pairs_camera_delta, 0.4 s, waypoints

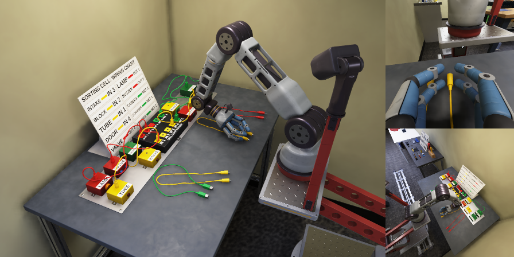R 232 24 1466, 76 62 -17, -56 51 -66, 18, tips 18 -18 147, 18 17 146, -18 17 147, -18 -17 147. Base. Camera 930, -2 -80 -60

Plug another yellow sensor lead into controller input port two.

position x=-1 y=+4 z=+2 rotation rx=+0.1 ry=+0.2 rz=+0.4 grip=-6 thumb thumb_x=+0 thumb_y=+5 thumb_z=+0 index index_x=+0 index_y=-4 index_z=+0 middle middle_x=+0 middle_y=-6 middle_z=+0 ring ring_x=+0 ring_y=+5 ring_z=+0 | base forward=+0 left=+0 turn_left=+0.0
